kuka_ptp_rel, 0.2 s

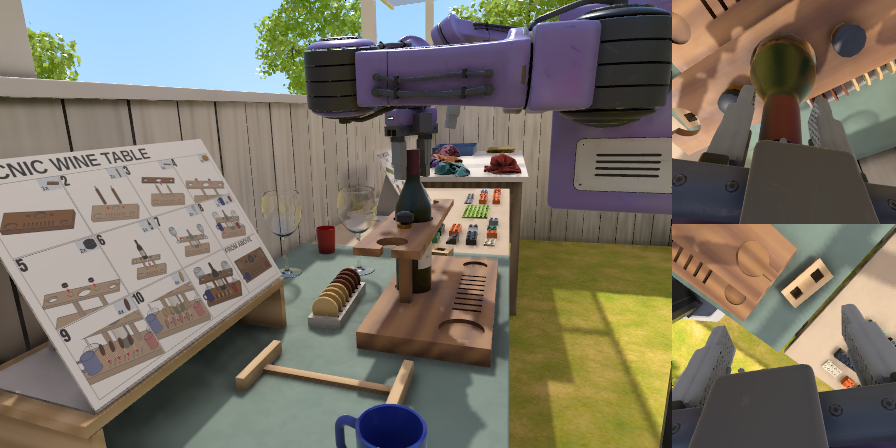R joints 153 73 46 117 -31 -106 13, 432 -296 1125, 11 18 -98, 86 -51 0, 94. L joints 92 14 98 101 -45 -120 -81, 397 -46 1037, -1 0 -100, 51 86 -1, 48. Torso joints 772. Base. Camera 68 790 1153, 51 -83 -24, -86 -51 -5

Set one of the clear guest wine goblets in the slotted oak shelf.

R: PTP_REL {A1 -3.04, A2 -4.26, A3 0.33, A4 -2.22, A5 -1.07, A6 3.95, A7 -1.34}
L: PTP_REL {A1 1.82, A2 -0.18, A3 0.35, A4 -0.83, A5 2.27, A6 -0.71, A7 0.05}
